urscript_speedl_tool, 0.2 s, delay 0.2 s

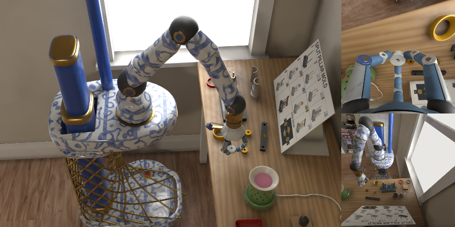R 211 1461 1092, 3 100 -1, 65 -1 76, 31, tips 0 -25 146, 20 11 146, -21 12 146. Base. Camera 1537, -2 75 66, 100 2 0

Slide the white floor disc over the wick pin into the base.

speedl(in_tool([0.059, 0.124, -0.214, -0.15, -0.24, -0.08]), a=5)
rq_move(226)
set_thumb([0.000, 0.000, 0.000])
set_index([-0.005, -0.002, -0.002])
set_middle([0.005, -0.002, -0.003])
set_base([0.000, 0.000, 0.00])
